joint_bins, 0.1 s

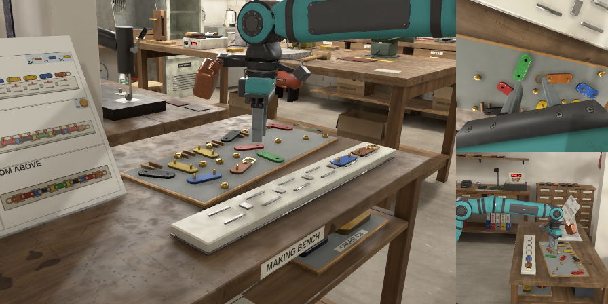R joints 12 18 79 0 83 -23, 820 -160 69, 0 0 -100, -20 98 0, 40. Camera 512 704 333, 38 -87 -32, -91 -41 2

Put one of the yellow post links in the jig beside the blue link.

127 132 122 128 130 143 93
